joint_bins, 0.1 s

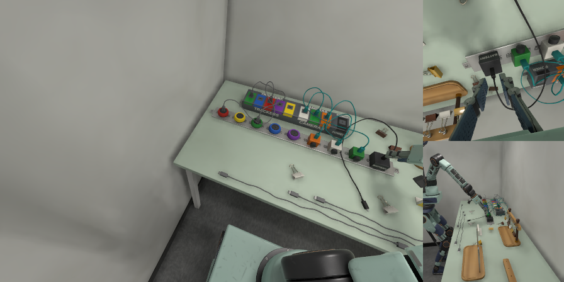R joints 62 49 30 99 12 11 -57, 582 -335 118, 57 0 -82, 2 100 1, 30. Torso joints 359. Base. Camera -13 163 725, 53 22 -82, 38 -92 0

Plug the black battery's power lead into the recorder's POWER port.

117 121 115 121 124 148 136 55 128 128 128 128
